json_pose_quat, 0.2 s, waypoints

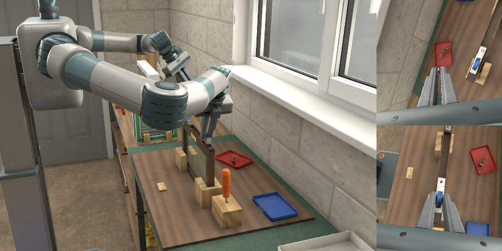R 542 -238 279, 1 44 -90, 100 -2 0, 16. L 599 60 355, 52 -17 -84, -79 -46 -40, 8. Base. Camera 122 -1388 782, 27 89 -36, 95 -30 -1
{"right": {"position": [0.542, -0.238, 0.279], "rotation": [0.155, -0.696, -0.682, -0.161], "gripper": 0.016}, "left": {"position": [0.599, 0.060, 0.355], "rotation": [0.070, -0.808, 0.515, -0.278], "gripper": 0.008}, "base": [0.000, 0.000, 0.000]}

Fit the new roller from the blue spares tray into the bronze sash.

{"right": {"position": [0.543, -0.237, 0.270], "gripper": 0.000}, "left": {"gripper": 0.000}}
